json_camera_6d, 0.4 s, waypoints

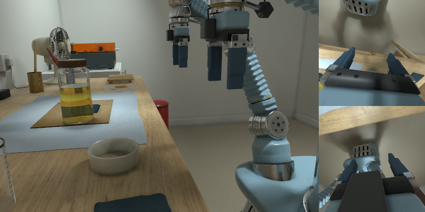R 73 -156 884, 3 97 25, -14 -25 96, 94. L 130 -56 495, 3 97 25, 14 25 -96, 94. Camera 221, -2 -97 -25
{"right": {"position": [0.073, -0.156, 0.884], "rotation": [-0.990, 0.060, -0.126, -0.137, -0.246, 0.960], "gripper": 0.094}, "left": {"position": [0.130, -0.056, 0.495], "rotation": [0.990, -0.060, 0.128, 0.139, 0.246, -0.959], "gripper": 0.094}}

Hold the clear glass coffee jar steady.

{"right": {"position": [0.073, -0.174, 0.880], "rotation": [-0.990, 0.059, -0.127, -0.137, -0.246, 0.960], "gripper": 0.094}, "left": {"position": [0.129, -0.074, 0.490], "rotation": [0.990, -0.059, 0.128, 0.139, 0.246, -0.959], "gripper": 0.094}}
